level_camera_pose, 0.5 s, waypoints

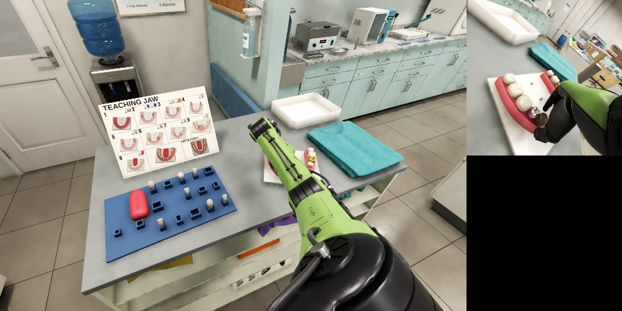R 188 606 621, 1 100 -5, 92 1 38, 24, tips 15 20 124, 15 74 125, 6 44 73, -10 40 66. Base. Head -42 42. Camera 662, 0 67 74, 100 0 0
R547651405501600495592501538024t500500500i500500500m500500500r500500500 B500500500 E500500

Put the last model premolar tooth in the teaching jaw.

R547645405502600493592501538025m500500501
